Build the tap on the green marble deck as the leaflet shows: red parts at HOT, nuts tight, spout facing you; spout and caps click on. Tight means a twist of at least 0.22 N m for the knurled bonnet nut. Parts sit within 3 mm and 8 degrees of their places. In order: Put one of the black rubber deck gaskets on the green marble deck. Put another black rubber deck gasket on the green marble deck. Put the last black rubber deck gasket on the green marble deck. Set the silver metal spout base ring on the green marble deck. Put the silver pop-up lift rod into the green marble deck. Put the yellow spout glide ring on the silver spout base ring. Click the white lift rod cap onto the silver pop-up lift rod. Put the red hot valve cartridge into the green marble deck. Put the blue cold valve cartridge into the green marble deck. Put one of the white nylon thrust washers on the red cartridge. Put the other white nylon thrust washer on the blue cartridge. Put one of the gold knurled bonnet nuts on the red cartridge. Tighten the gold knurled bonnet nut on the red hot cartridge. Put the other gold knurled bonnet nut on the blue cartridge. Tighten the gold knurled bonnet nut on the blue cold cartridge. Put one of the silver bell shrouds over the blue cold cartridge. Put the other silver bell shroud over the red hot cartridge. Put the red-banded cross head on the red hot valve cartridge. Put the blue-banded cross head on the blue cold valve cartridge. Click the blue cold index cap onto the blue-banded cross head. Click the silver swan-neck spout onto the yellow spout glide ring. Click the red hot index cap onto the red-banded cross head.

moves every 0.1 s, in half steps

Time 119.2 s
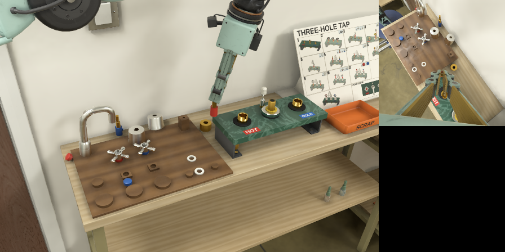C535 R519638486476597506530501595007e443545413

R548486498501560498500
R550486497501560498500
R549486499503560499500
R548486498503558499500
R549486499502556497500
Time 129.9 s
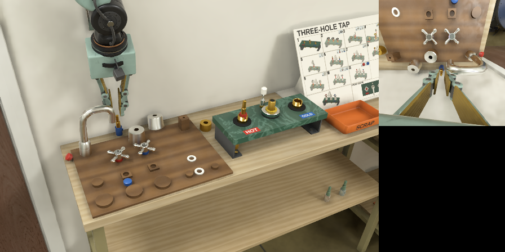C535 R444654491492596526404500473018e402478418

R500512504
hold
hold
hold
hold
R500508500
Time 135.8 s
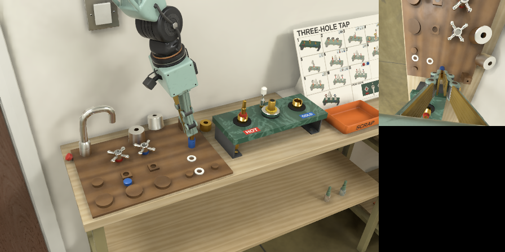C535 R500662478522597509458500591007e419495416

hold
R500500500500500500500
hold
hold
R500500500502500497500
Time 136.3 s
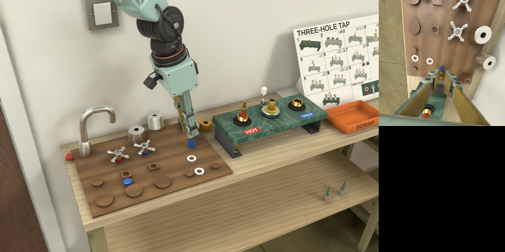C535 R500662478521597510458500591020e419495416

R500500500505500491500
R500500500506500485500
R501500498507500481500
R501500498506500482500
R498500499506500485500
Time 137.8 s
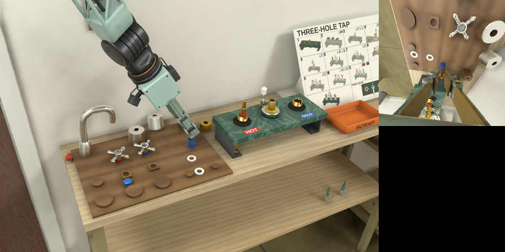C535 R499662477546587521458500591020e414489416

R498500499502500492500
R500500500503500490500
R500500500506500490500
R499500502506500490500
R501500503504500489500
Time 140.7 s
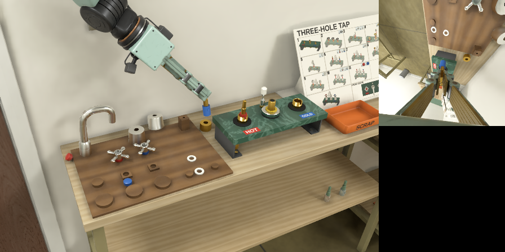C535 R509630479569572509465522591007e401476418

R562446518488510500500
R575460523492510502500
R589474529496508502500
R596482533501506503500
R601486534506502506500
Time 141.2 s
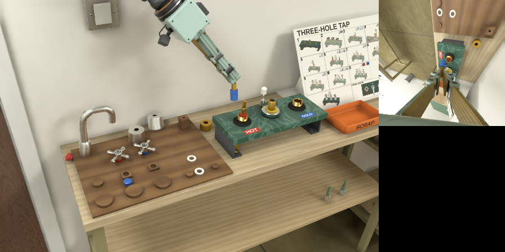C535 R530622486564577498471526592007e408485420

R603490535509500505500
R605492534511496504500
R604496536514494504500
R604500533518492501500
R604508536519490499500
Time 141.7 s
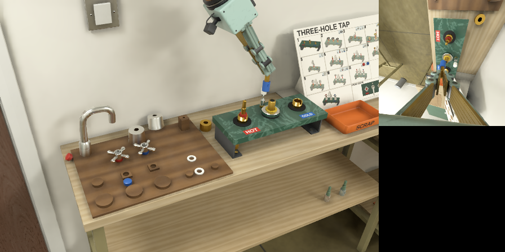C535 R557621496556582507467515593007e423506419

R603516537520490498500
R599524537519490495500
R590534532519490491500
R581542529518490490500
R563546523515492490500
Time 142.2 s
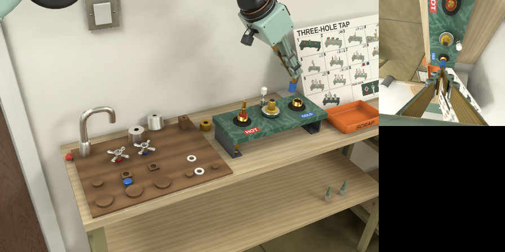C535 R577627504555581521460503592007e438537417

R542546515511494493500
R524534507507498492500
R512520500
R503508499
hold
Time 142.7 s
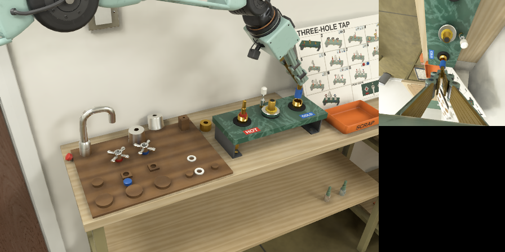C535 R583635507557578526458500591007e441546416

hold
hold
R501502498
R501504498
R501508498
R501510498
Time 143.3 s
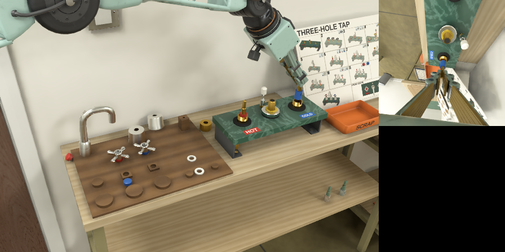C535 R583636506557578526458500591007e441547416

R503514499
R501514498
R500510500
R498504499
R500502500
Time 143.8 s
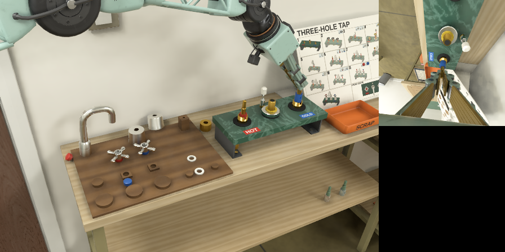C535 R583639506557578526458500591007e441548416

hold
hold
R498508499
R498514499
R500518500
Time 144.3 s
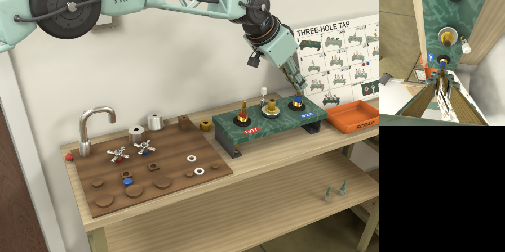C535 R583641506557578526458500591007e442549416

R500516500
R500512500
R498512499
R498508499
R498506499
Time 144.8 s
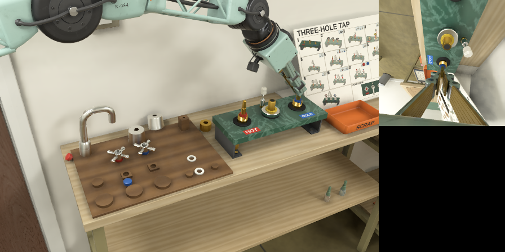C535 R583644506558577526458500591007e442551417

hold
hold
R500502500500500500511
hold
hold
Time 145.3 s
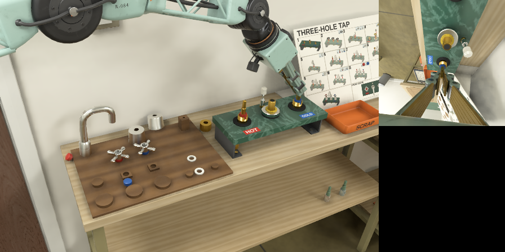C535 R583644506557578526458500591011e442551417

hold
R500500500
hold
R498496499
R493492496
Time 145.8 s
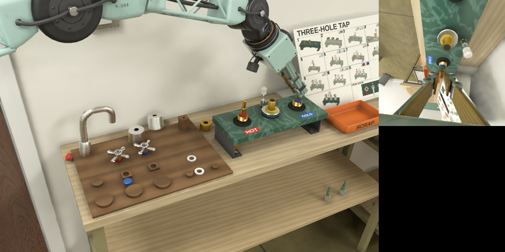C535 R583644506557578526458500591018e442551417

R484478491499500502523
R472464484
R460452474500500504500
R445448463498500508500
R435456453494500510500
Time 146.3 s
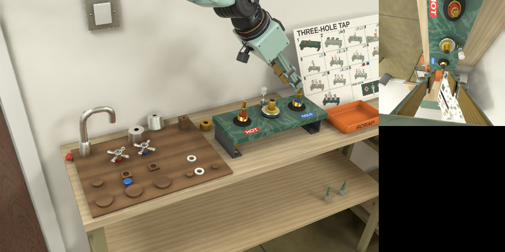C535 R573633500556578526458500591041e437527414

R426470445492500514500
R422484440492500518500
R419496436491500520500
R417500435490500522500
R416500437490502522500
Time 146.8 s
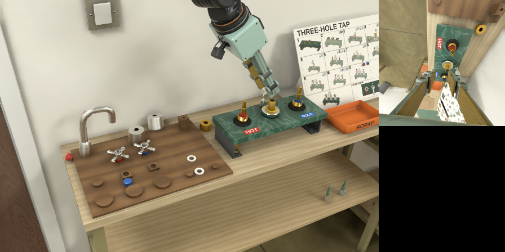C535 R551630483547585522458500591041e430499406

R416506437490502522500
R418514438489500523500
R422526443488500525500
R427542446487500527500
R430554450486500529500
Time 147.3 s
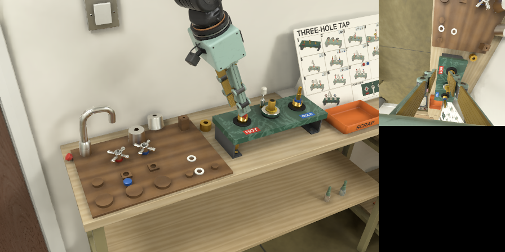C535 R530636467532594515458500591041e425487401

R433562452486500529500
R433570452487500530500
R434572450487500530500
R438570452487500530500
R441568458487500527500
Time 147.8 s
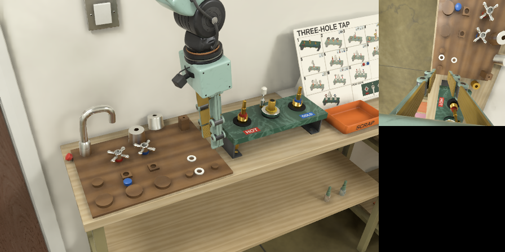C535 R513654454510599505458500591041e429492400

R453564465490500522500
R466556475493500517500
R480542486496500511500
R491528495
R498514499
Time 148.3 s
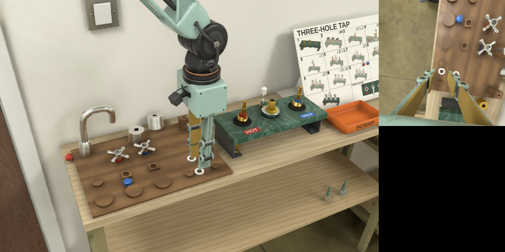C535 R507665450500600500458500591041e433500402

R500504500
hold
hold
hold
R500506500
R500514500
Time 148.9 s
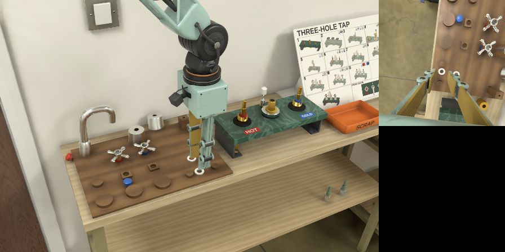C535 R507665450500600500458500591041e434501402

R498526499
R499536497
R501536498
R500528500
R500516500
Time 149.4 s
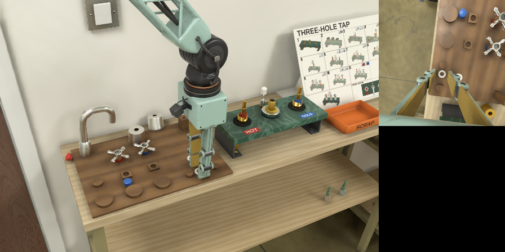C535 R507674449500600500458500591041e436507403

R500510500
hold
hold
R500504500500500500490
R500504500500500500490
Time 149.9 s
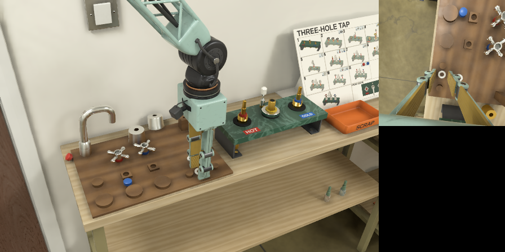C535 R507674449500600500458500591041e436507403

R500504500500500500490
R500504500500500500478
hold
hold
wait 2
R500496500
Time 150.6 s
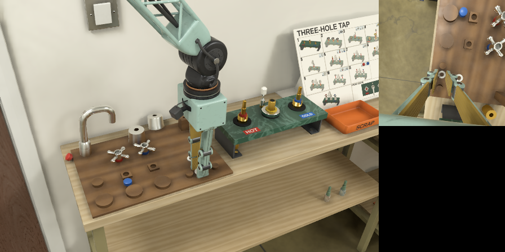C535 R507675449500600500458500591026e436507403

R501486503
R507466509
R514446515
R524430526500498500500
R533422535501496498500
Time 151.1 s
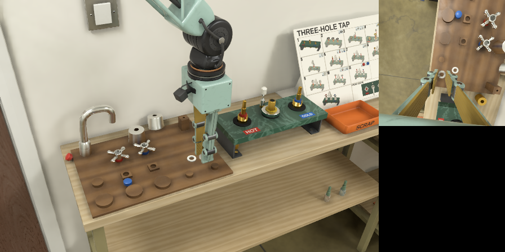C535 R511662454501600500457500590026e434503403

R539422544501494498500
R545426550501494498500
R550434557501494498500
R554444562502496497500
R561452566502496497500
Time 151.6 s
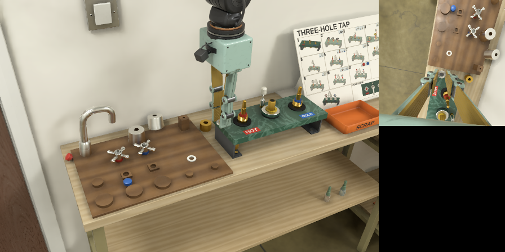C535 R523643468502600501453500588026e434506406

R563458567502494497500
R559466562503494495500
R552472558
R545480550503498495500
R538492541502496497500
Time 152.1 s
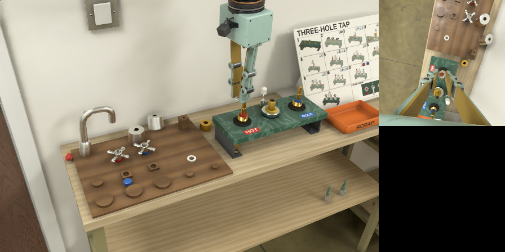C535 R537634483503600501450500586026e439529413

R528502528
R514508515
R506510506
R502506501
R503502499501500498500
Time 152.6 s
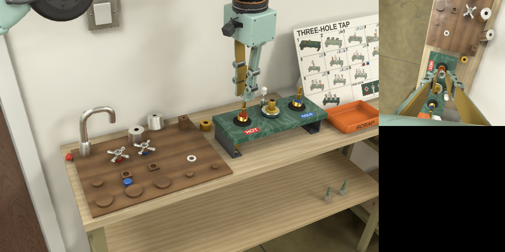C535 R539635486504600502449500586026e441541415

R501500498
hold
hold
R500502500
R500504500499500497500
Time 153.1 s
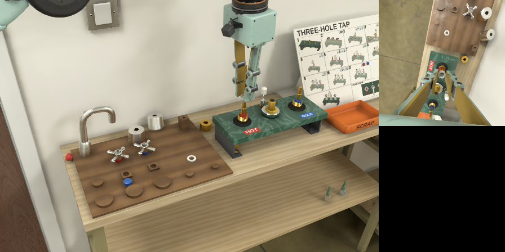C535 R539635486505600502449500586026e440539415

R500510500
R498514499500500496500
R502518501
R500518500
R500528500
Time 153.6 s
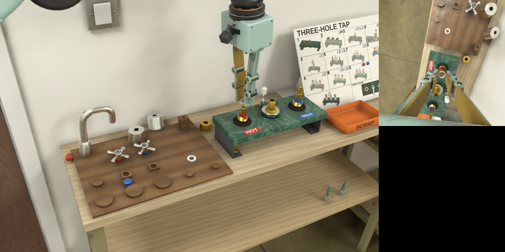C535 R539640486507600502449502586026e439537415

R498534499
R502528501
R502522501
R500522500
R500526500
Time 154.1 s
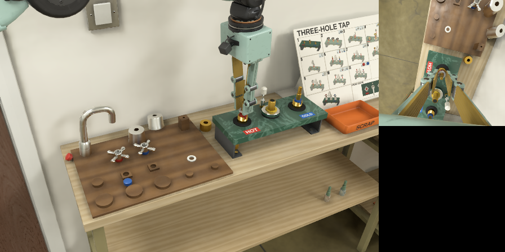C535 R539647486507600502449502586026e440540416

R500520500
R500510500
hold
hold
R500504500500500500511
hold
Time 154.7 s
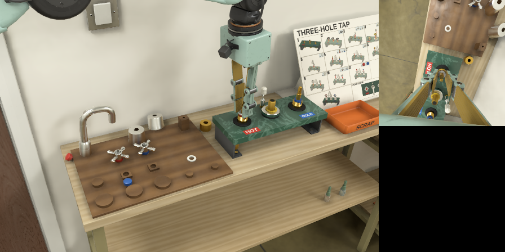C535 R539649486507600502449501586026e440541416

hold
hold
hold
R500498500
R500494500
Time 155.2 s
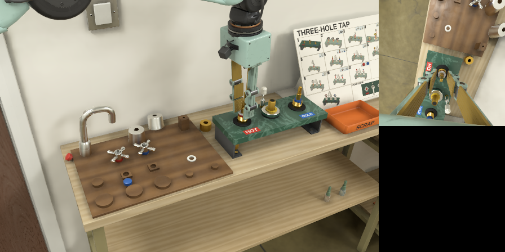C535 R539650486507600502449501586037e440541416

R500488500
R498472499499502502504
R497452498
R488440488498504503500
R476436477497510505500
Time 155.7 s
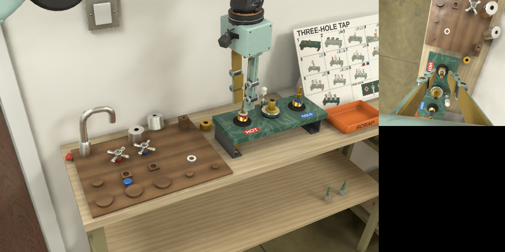C535 R538640485506600502450501587041e439535415

R461452461495518509500
R443470443494524515500
R433488433493530519500
R432500430492534521500
R438512440493536524500
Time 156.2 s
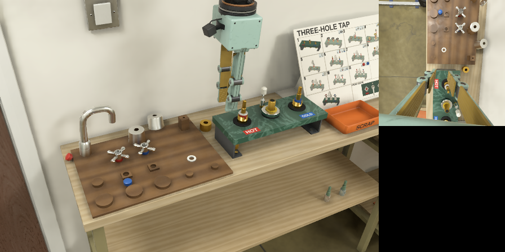C535 R524634470495600498472501596041e436513408

R451522453494538526500
R466536466496540530500
R478544478498542531500
R483546485501544531500
R485548486503546530500
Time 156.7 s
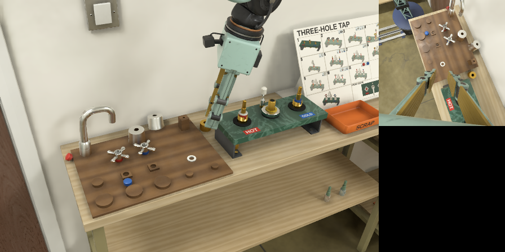C535 R515642462473596502510501600041e443521402

R487548487506544529500
R487550487511544529500
R487550487513546529500
R488546486515546525500
R485546489516544524500
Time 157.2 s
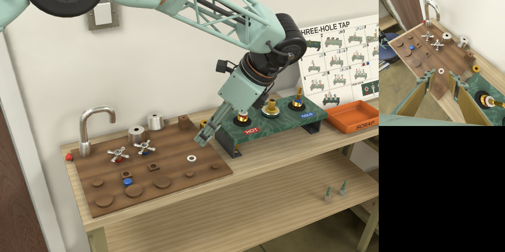C535 R511654459456586524549501587041e452531391

R484546491517542519500
R487544495514536515500
R486538501512526512500
R488532505508516507500
R491522507
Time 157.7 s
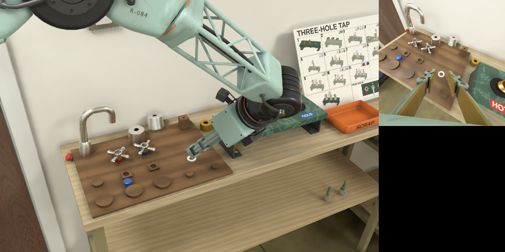C535 R507665458454577545571501571041e457532383

R494510506
hold
hold
hold
hold
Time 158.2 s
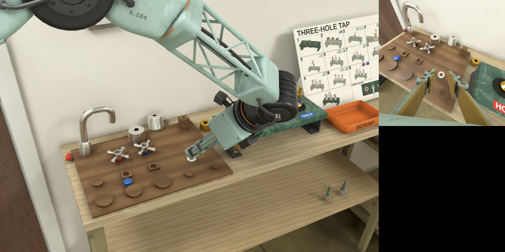C535 R506667459455577545571501570041e457532383

R499504502
R495512504
R489522510
R484528516
R484526516
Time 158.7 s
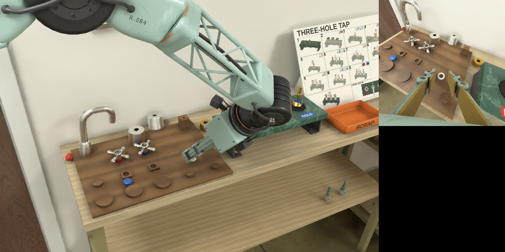C535 R504671461454577545571501571041e456535385

R486522512
R493514508
R497508505
hold
hold
hold
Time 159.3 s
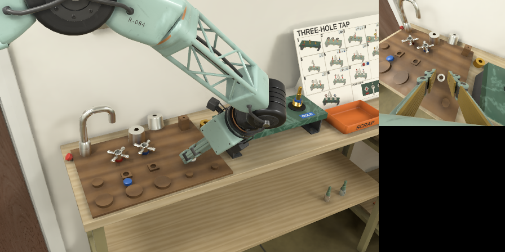C535 R503673462455577545571500570041e456535386

R497506501500500500490
R497506501500500500490
R499506502500500500490
R499506502500500500483
hold
